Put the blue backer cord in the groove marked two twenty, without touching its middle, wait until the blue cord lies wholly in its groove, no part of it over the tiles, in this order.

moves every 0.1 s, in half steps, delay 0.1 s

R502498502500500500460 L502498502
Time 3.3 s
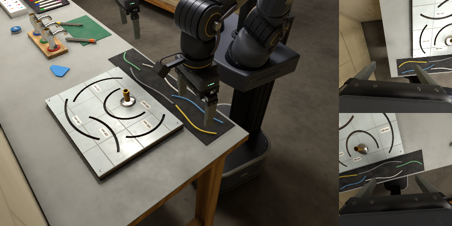C546 R462622468500600500454500589110e497537534 L511620368500600500454500589110e568540418

R522504484500508500460 L519498487
R552514455500522500460 L548498465
R574520435500530500500 L569498451
R579520430498532498500 L574498446
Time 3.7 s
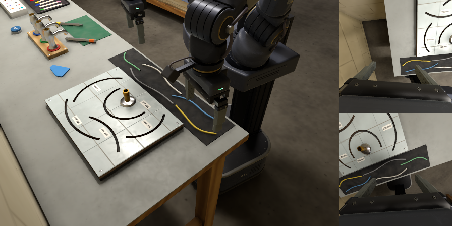C546 R469624462500600500464500593103e498537530 L518620363500600500454500589110e569540417

R577520432498532498460 L570498447
R577520434498532498460 L569498449
R577520434498530500460 L571498449
R577522432498532500465 L574498447
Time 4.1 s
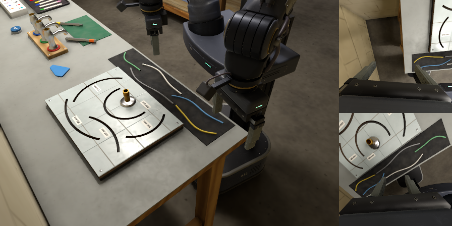C546 R486629446501600500488500599045e503539517 L533620350500600500454500589110e572541416

R577522434498532498500 L569498449
R577524434498532498500 L569498449
R575524433498532498500 L552498464
R577526432498532498500 L526498485
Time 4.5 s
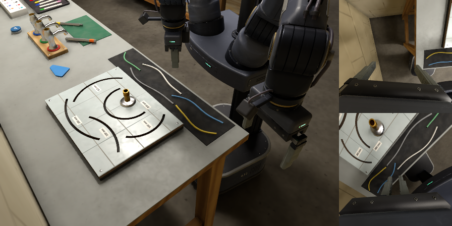C546 R502634430502600499512500599018e511543504 L548620338500600500454500589110e573543411

R576530436498532500500
R574532437498532500500
R572536435498530498500
R570542436498530498500
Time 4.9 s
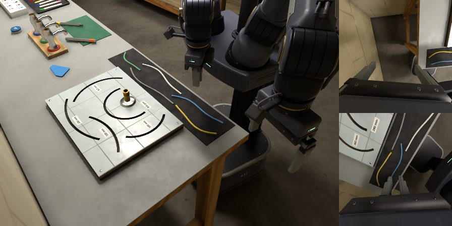C546 R519641415502600499536500593018e522551490 L550620337500600500454500589110e574544410

R567550442498532500500
R562558447498532500500
R547560458498528498500
R534560472498522498500
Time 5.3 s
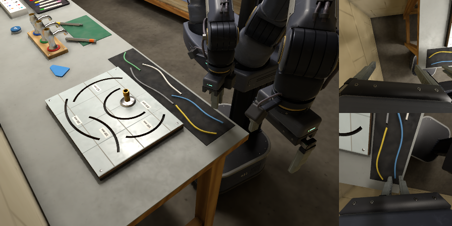C546 R533653402503600498557500582018e531565478 L550620337500600500454500589110e574544410

R520554484498516500500
R510548492498512500500
R504530499
hold
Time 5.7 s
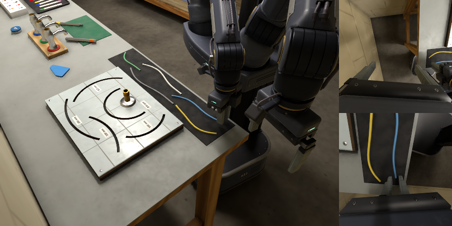C546 R536664398503600497566500575018e534574473 L550620337500600500454500589110e574544410

R500500502
hold
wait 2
R501498504 L502496502
R501496506 L501496504
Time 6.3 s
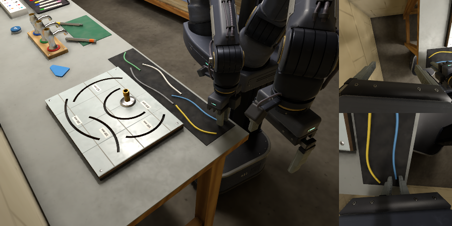C546 R536665398503600497566500575018e534575472 L550620337500600500454500589110e574544410

L501496506
hold
R502498502
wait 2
R502502500
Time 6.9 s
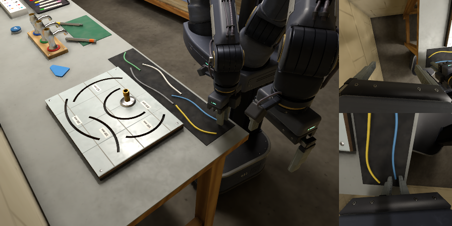C546 R536665399503600497566500575018e534574473 L550619338500600500454500589110e574544411

R502506498500502500500
R502508498 L502498502
R502508502
R501506504
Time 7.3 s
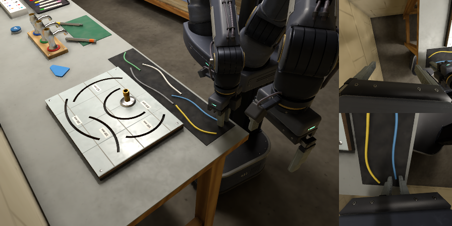C546 R537666398503600497567500575018e535576472 L550619338500600500454500589110e574544411

R502504502
R502504502
R502498502
hold
